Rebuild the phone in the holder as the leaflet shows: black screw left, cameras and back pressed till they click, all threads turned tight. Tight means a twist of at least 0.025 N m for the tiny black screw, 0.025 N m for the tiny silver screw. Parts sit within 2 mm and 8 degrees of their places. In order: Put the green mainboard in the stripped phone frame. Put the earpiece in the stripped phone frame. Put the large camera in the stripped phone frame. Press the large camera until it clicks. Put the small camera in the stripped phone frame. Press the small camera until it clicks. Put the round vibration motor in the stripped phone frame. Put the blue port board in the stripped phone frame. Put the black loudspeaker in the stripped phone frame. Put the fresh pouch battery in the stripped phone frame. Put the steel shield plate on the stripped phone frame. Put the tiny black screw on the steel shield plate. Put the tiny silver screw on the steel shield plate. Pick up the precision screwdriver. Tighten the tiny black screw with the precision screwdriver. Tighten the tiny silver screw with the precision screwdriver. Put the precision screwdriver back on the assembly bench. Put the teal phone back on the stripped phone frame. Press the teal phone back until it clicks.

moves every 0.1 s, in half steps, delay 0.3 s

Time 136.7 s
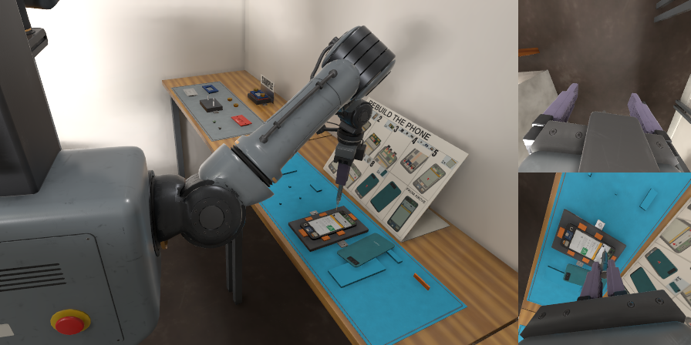C533 R562650472500600499535501594014e541544405 L408700459500600500598500519094e370666381

hold
R500500500500500500500
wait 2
R500510500
R500518500
R500516498502500500500
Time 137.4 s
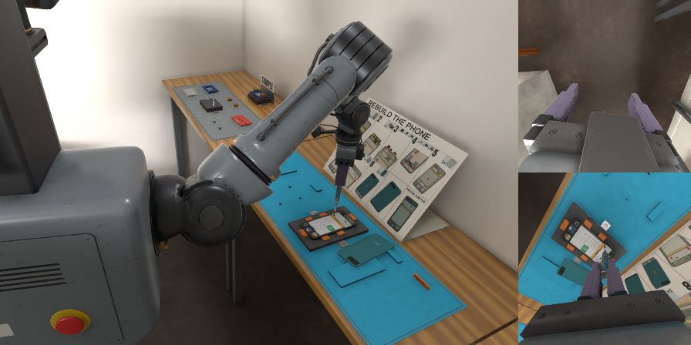C533 R561650471500600499522501598014e540543406 L407700459500600500598500519094e370666381

R500508500
R500506498
R500506498500508500500
R500504498500548500500
R498506500500592500500e528530489
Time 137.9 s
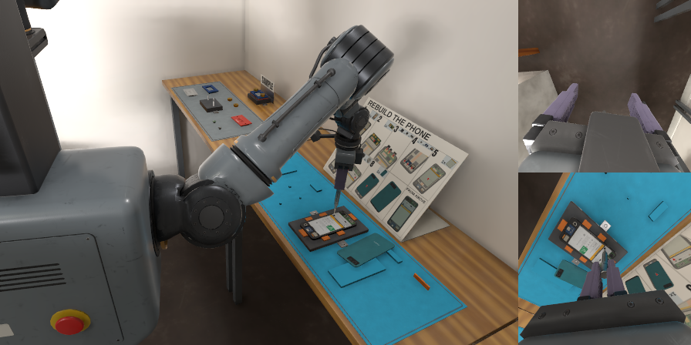C533 R561653471500600500522500598014e541544406 L408700459500600500598500519094e370666380

R500506500500610500500
R500504498500614502500
R500506498500614502500
R498506498500614500500
R498506500500614500500
